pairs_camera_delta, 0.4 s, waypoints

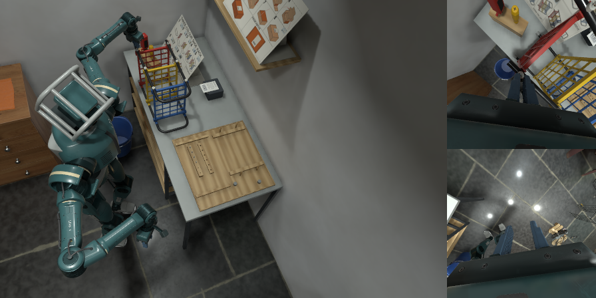R -328 396 1451, -14 70 70, -24 66 -71, 36. L -513 -614 1983, -4 36 93, 83 54 -17, 8. Base. Camera 1854, 14 -49 -86

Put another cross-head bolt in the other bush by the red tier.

R: position x=+0 y=-1 z=+0 rotation rx=-0.1 ry=+0.0 rz=+0.0 | L: position x=+0 y=+1 z=+3 rotation rx=-0.1 ry=+0.0 rz=-0.1 grip=-8 | base forward=+0 left=+0 turn_left=+0.0
